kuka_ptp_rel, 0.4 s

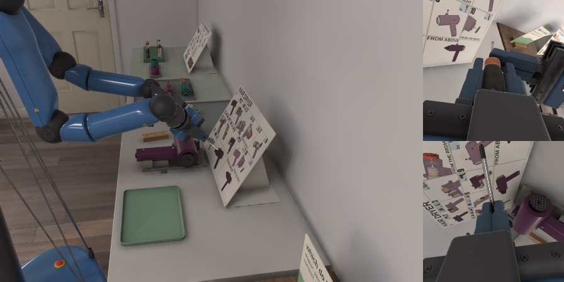R joints 32 3 104 34 -75 59, 551 -370 210, 69 20 -69, -71 8 -69, 5. L joints -40 31 52 63 -36 -30, 545 -326 224, 26 -90 -36, -65 -43 62, 30. Torso joints 843. Base. Camera -22 -1294 802, 48 73 -49, 84 -55 1

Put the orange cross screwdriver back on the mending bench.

R: GRIP(0.0)
L: PTP_REL {A1 -0.02, A2 0.08, A3 -0.26, A4 0.23, A5 0.10, A6 -0.28}
L: GRIP(50.3)
